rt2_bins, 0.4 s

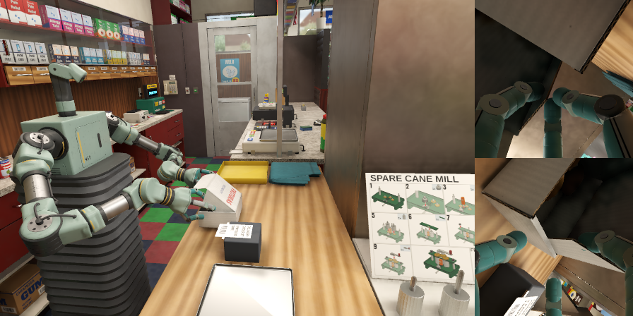R 601 -136 102, 65 55 -52, 50 20 84, 59, tips 0 -39 147, 31 17 146, -33 19 147. L 600 88 103, 98 -9 -20, -15 43 -89, 6, tips 0 8 145, 15 -11 149, -5 -4 146. Base. Camera 849 -1036 582, -13 94 -30, 99 13 -4

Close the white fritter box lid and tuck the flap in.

0 128 135 126 130 128 129 156 128 128 128 130 129 129 128 128 128 128 128 128 128 128 128 255 128 128 128 128 128 128 128 128 128 128 128 128
